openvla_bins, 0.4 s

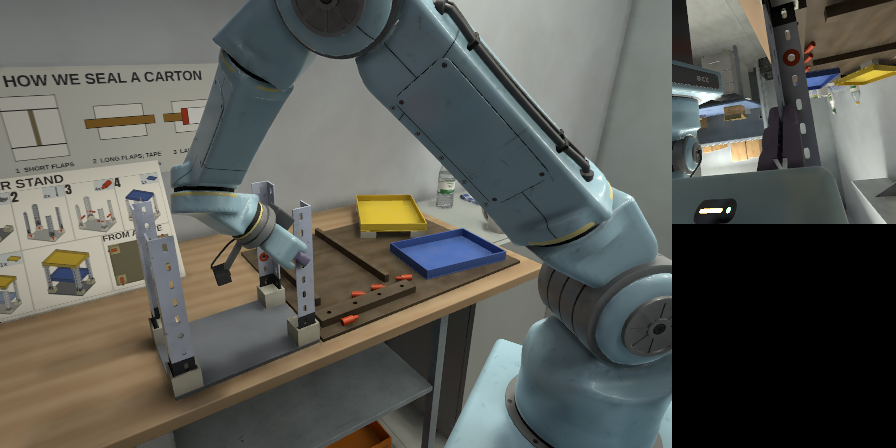R -59 53 673, 60 50 62, -54 -31 78, 2. Base. Camera 480, -1 -93 -38

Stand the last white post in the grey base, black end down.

128 128 128 128 128 128 49 128 128 128
